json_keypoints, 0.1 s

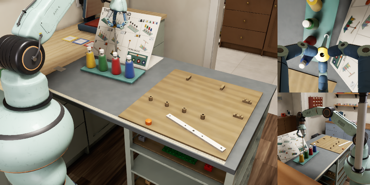R 613 107 245, -14 19 -97, 95 -23 -19, 21, tips 0 -21 132, 16 8 131, -16 7 132. Base. Camera -465 -798 707, 69 49 -53, 57 -82 -2
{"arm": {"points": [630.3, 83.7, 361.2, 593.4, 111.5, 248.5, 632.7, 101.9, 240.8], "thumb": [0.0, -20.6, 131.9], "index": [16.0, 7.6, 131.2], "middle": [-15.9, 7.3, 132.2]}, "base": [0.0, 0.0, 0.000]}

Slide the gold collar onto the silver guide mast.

{"arm": {"points": [629.1, 84.8, 360.1, 599.2, 110.7, 246.1, 624.0, 104.6, 241.2], "thumb": [0.0, -15.2, 128.8], "index": [11.9, 4.5, 128.8], "middle": [-12.1, 4.1, 129.9]}}
